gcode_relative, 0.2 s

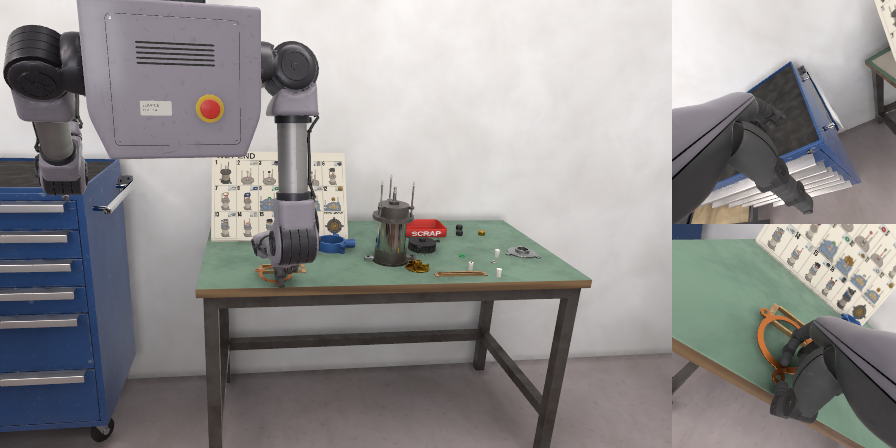R 391 -291 -1, 7 -1 -100, 98 -20 7, 11, tips 15 26 108, 22 61 109, 5 44 68, -11 40 60, -27 38 55. L 590 285 413, 0 0 -100, -100 0 0, 96, tips 15 12 123, 26 -105 124, 5 -106 125, -16 -106 122, -40 -102 103. Base. Camera -1033 46 653, 90 -32 -30, -32 -95 4

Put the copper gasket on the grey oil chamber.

T1 G91 G1 X0.0 Y0.0 Z0.0 A0.1 B0.7 C0.0 S0.0
T1 M100 (middle) 0.0 0.0 -1.1
T1 M100 (ring) 0.0 1.0 -0.9
T1 M100 (little) 0.0 0.0 -1.7
